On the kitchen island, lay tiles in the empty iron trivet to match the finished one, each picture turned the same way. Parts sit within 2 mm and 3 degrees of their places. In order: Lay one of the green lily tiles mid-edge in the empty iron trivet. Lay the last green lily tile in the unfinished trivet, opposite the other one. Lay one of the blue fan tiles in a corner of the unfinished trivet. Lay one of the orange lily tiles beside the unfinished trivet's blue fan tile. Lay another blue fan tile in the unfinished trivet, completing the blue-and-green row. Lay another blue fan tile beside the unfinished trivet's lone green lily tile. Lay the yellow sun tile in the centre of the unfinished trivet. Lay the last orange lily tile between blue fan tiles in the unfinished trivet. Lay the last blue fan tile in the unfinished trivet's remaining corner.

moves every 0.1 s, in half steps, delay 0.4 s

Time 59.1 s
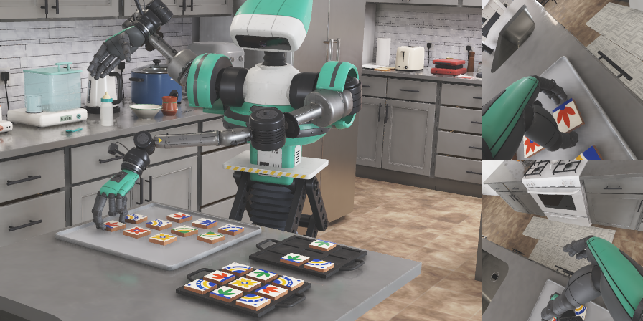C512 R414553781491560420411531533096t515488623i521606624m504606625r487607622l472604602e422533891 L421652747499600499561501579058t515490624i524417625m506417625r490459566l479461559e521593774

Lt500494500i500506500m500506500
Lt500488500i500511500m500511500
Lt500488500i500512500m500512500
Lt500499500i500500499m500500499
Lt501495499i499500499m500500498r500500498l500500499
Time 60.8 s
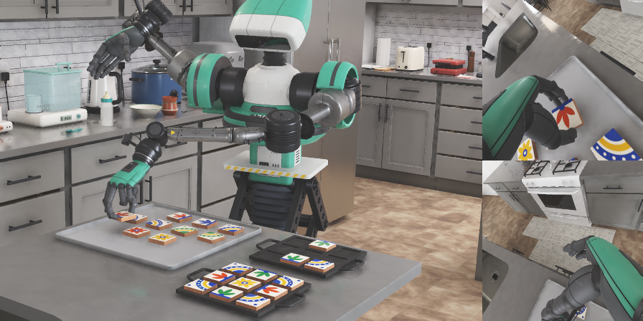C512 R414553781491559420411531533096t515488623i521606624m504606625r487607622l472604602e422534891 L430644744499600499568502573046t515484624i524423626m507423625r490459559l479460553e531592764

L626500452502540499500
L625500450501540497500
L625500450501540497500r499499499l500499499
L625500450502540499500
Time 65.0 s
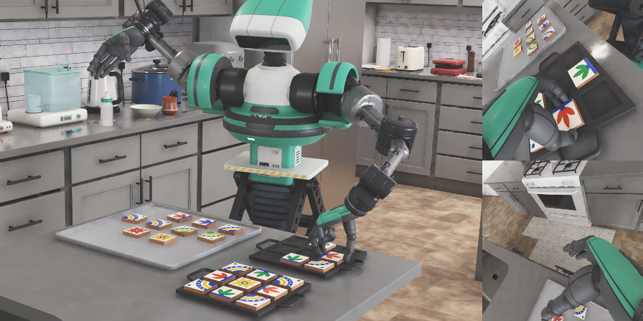C512 R414553781491560420411531533096t515488623i521606624m504606625r487607622l472604602e422534891 L559650692499600502582502443049t515486624i524422626m506422625r490457556l478458550e603591752

L419478570500498500500r500501505l501501502e530494514
L407484583500496500500r500500504l501500502e523494511
L401492588501496502500r500500502l501500502e513500507
L401498588501496502500r500500502l500500502
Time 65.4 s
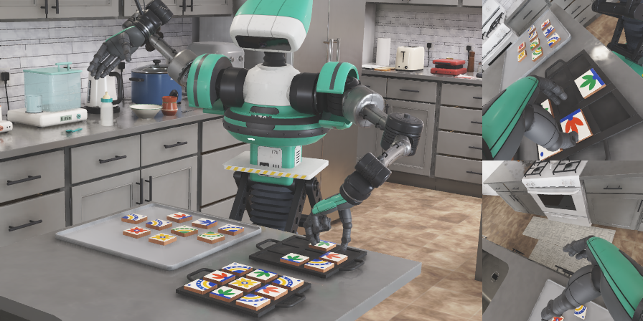C512 R414553781491560420411531533096t515488623i521606624m504606625r487607622l472604602e422534891 L555644696499600502583502444058t515490624i524416626m506417625r490459559l478460553e607589753

L401500588501496502500l500500502
L399500589r500500502
L398502587498496501500l501500502
L402506585e463508485
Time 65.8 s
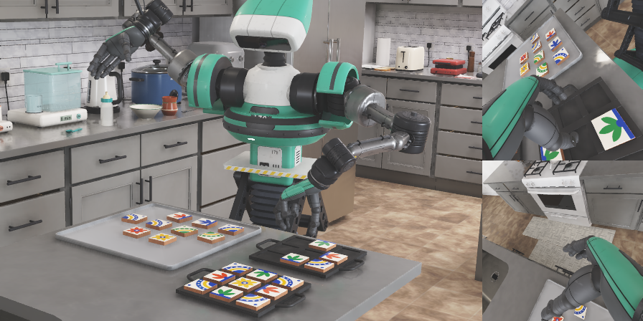C512 R414553781491560420411531533096t515488623i521606624m504606625r487607622l472604602e422534891 L537640712500600501584501446058t515490624i524416626m506417625r490459564l479461556e612589755

L414512577e461506486
L427516564501498502500
L448520544501496502500
L467522528
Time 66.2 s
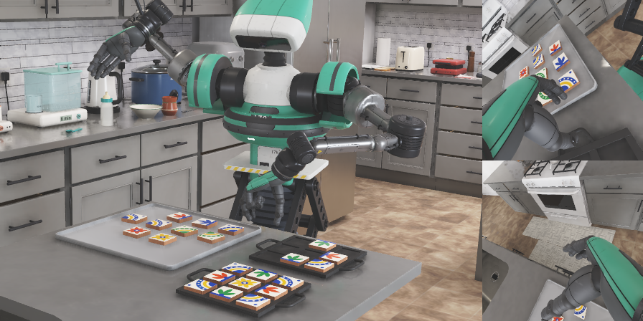C512 R414553781491560420411531534096t515488623i521606624m504606625r487607622l472604602e422534891 L516641730500600501585501448059t515490624i524416626m506417625r490460566l478461559e608591754

L487514513
L496506506
hold
hold
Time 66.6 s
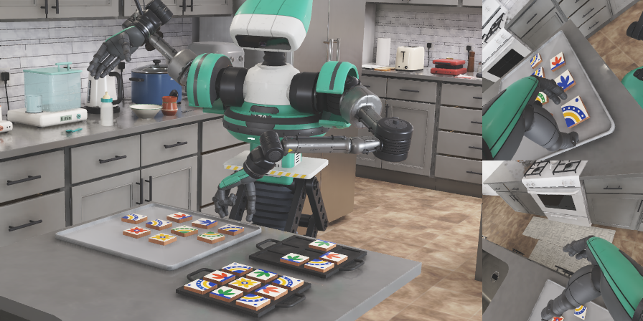C512 R414553781491560420411531533096t515488623i521606624m504606625r487607622l472604602e422533891 L500644743499600501586501450059t515490624i524416626m506417625r490459567l479461559e600593751

L500512500500504500500
L501524502500506500500
L499528503
L500522500
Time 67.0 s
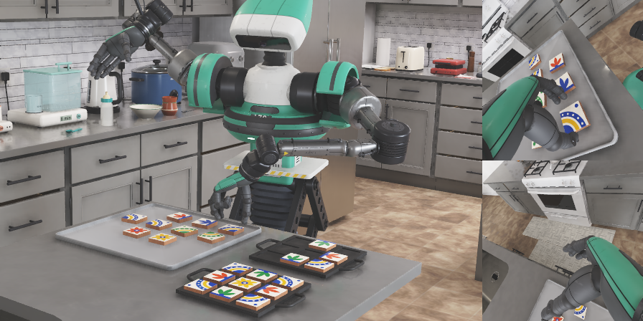C512 R414553781491560420411531533096t515488623i521606624m504606625r487607622l472604602e422533891 L499646745499600501587501450059t515490624i524416626m506417625r490460567l479461559e599594751

L500514500
L500508500
hold
hold
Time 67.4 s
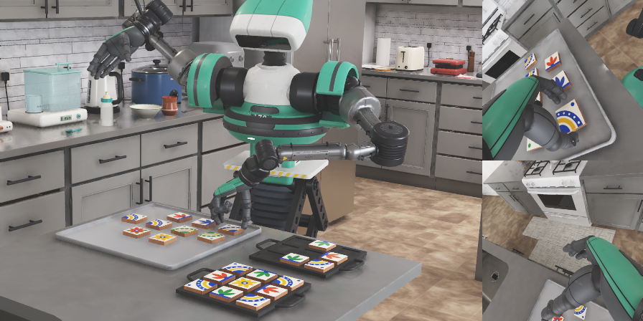C512 R414553781491560420411531533096t515488623i521606624m504606625r487607622l472604602e422533891 L498650745499600501585501448059t515490624i524416626m506417625r490460567l479461559e598596751

hold
Lt500494500i500505500m500506500
Lt500488500i500511500m500511500
Lt500488500i500512500m500512500
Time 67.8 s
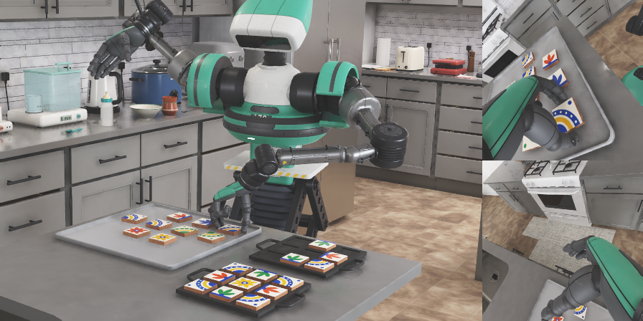C512 R414553781491560420411531533096t515488623i521606624m504606625r487607622l472604602e422533891 L498652745499600501585501448059t515490624i524416626m506417625r490460567l479461559e598597752

Lt499500500i500500499m500500499
Lt500495499i499499499m500500499r500500499l500500499
Lt501490498i499501499m500502498r500500497l500500497
Lt501489499i499504500m500505499
Li500505500r500500497l501500497
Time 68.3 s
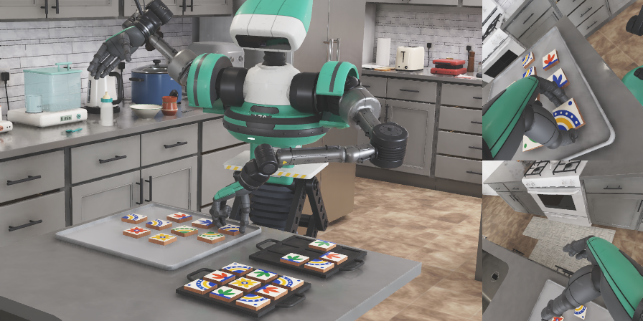C512 R414553781491560420411531533096t515488623i521606624m504606625r487607622l472604602e422533891 L498652745499600501585501448046t515485625i524424626m507424626r490459567l479461559e598597752

L500494500t500490499i500507500m499508499r500500497l501499498
L500484500t500489498i500507499l501499498
L503474496500496500500r500500497l500500498
L505468493500492500500
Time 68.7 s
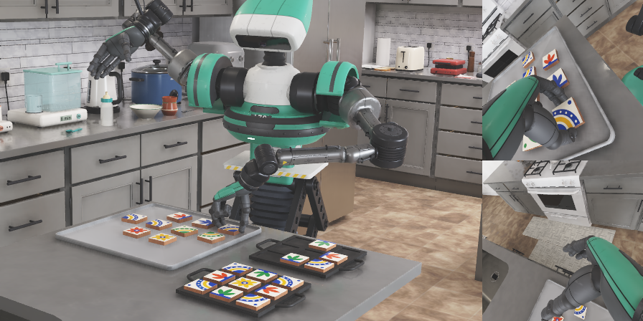C512 R414553781491560420411531533096t515488623i521606624m504606625r487607622l472604602e422533891 L498652745499600501585501448046t516483624i523422625m507422625r490460564l479461557e598597752

L511466481500482500500t501487498r500499497l500500498
L518468464500470500500
L524472450500456500500e539474507
L530480440500446500500r500499498l500499499
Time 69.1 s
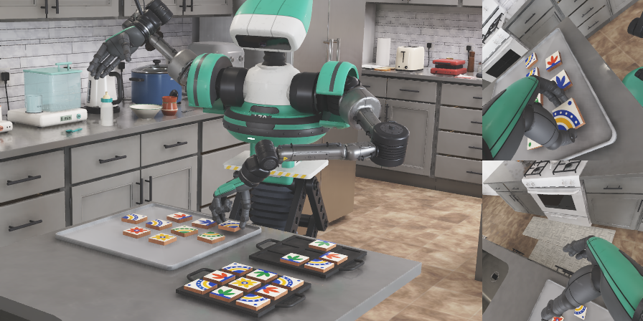C512 R414553781491560420411531533096t515488623i521606624m504606625r487607622l472604602e422533891 L499648745499600501586501449046t515484624i524424625m506424625r490460561l479460554e598596752

L534488434500440500500
L533494432500438500500
L533498432500438500500r500499499l500499499
L533500432500438500500
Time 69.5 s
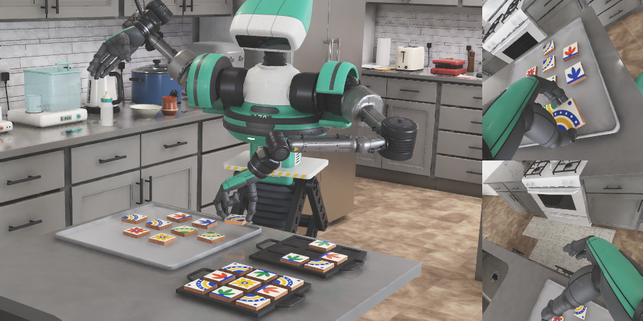C512 R414553781491560420411531533096t515488623i521606624m504606625r487607622l472604602e422533891 L503642737499600500596501472045t515484624i524424625m506424625r490459558l479460553e604592752

L533500432498438501500
L533500432497438499500
L533502432499440498500
L533504432500438500500
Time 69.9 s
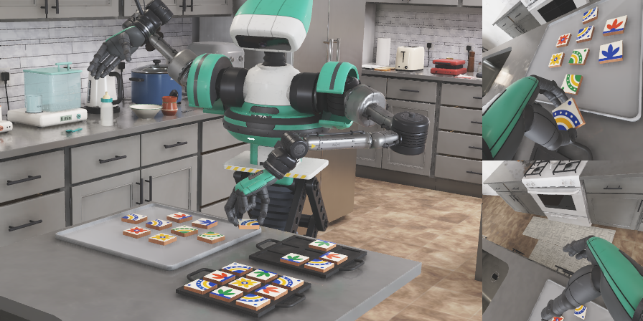C512 R414553781491560420411531533096t515488623i521606624m504606625r487607622l472604602e422534891 L510641723499600500599501515045t515484624i524424625m506424625r490458557l478458551e611589755

L532508435500442500500e496496497
L527512444499448498500
L520516456497460499500
L512520471498474501500
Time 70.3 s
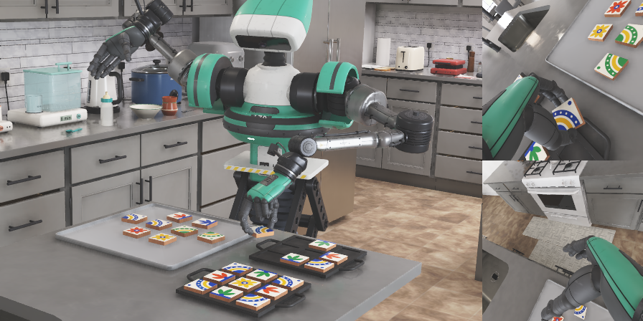C512 R414553781491560420411531533096t515488623i521606624m504606625r487607622l472604602e422534891 L517641708499600500583501556045t515484624i524424625m506424625r490457556l478458551e614588757

L508518485500486500500
hold
hold
L500498500
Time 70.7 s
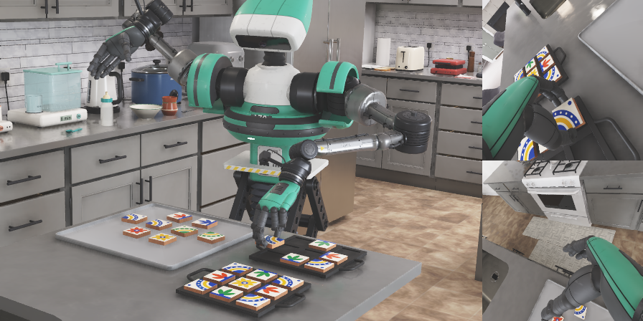C512 R414553781491560420411531533096t515488623i521606624m504606625r487607622l472604602e422533891 L522644698499600499560501580045t515484624i524424625m506424625r490457556l478458551e613588756

hold
L498502501
L499506503500502500500
L497510504499504498500
L499510503
L499510503
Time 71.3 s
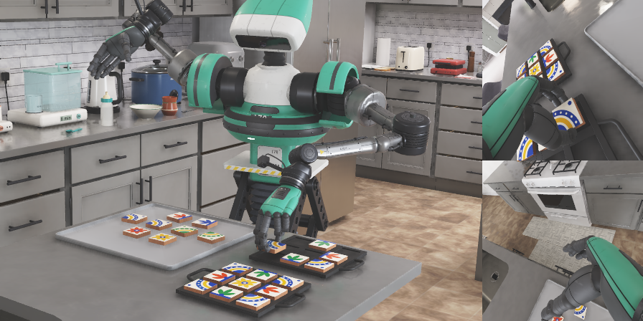C512 R414553781491560420411531533096t515488623i521606624m504606625r487607622l472604602e422533891 L523646696499600499557501582045t515484624i524424625m506424625r490457556l478458551e612589756

L500510500
L500510500t500488498m500506498
hold
hold
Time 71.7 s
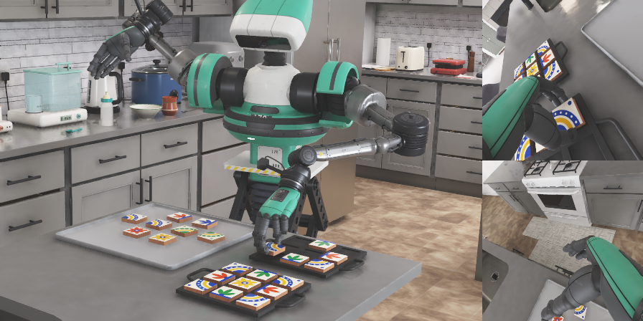C512 R414553781491560420411531533096t515488623i521606624m504606625r487607622l472604602e422533891 L522648697500600499558501581045t515484624i524424625m506424625r490457556l478458551e612590756

L500500500
hold
Lt500488499i499505500
Lt500494500i500502500m500503500
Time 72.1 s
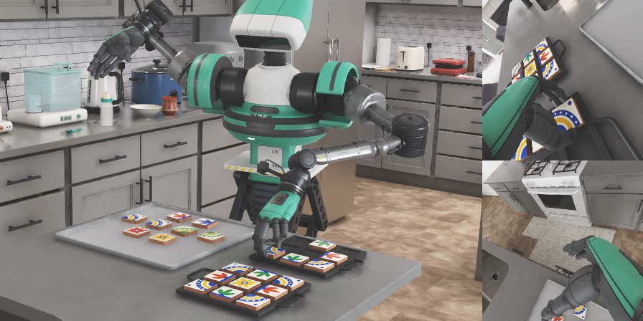C512 R414553781491560420411531533096t515488623i521606624m504606625r487607622l472604602e422533891 L522650697500600499558501581046t515484624i524424625m506424625r490457556l478458551e612591756

L500500500t500501500i501500500m500500501
Li500499500m500499500
Lt500502500i500498500m500498500
L501492502t500502500i500498500m500498499
L501482502t500503500i500496500m500497500
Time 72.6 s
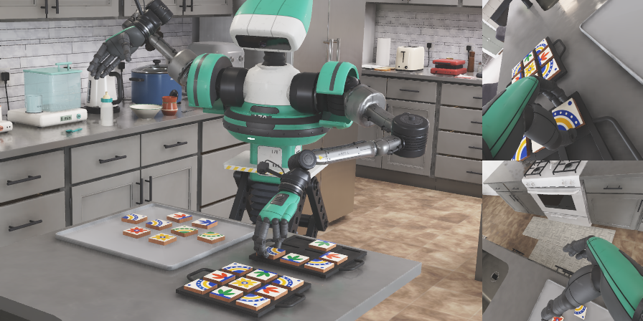C512 R414553781491560420411531533096t515488623i521606624m504606625r487607622l472604602e422533891 L522650697500600499558501581046t515485624i524423626m506423625r490457556l478458551e612591756

L494472505500502500500t500503500i500495500m500495500r500501504l500500502
L486468512500508500500m500496500l500501504
L464466527500518500500r500503505
L443466542500528500500r500501505l501502505
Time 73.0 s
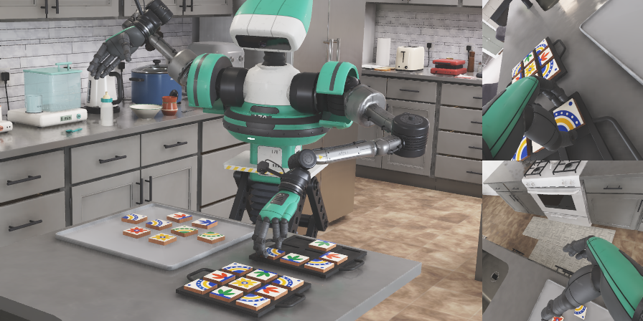C512 R414553781491560420411531533096t515488623i521606624m504606625r487607622l472604602e422533891 L522649697500600499558501581051t515487624i524421625m506421625r490457556l478458551e612591756

L421474560500538500500r500501505e469494482
L405482573500546500500l500500502e455496478
L394488583501550502500l500500502
L392494584501552502500
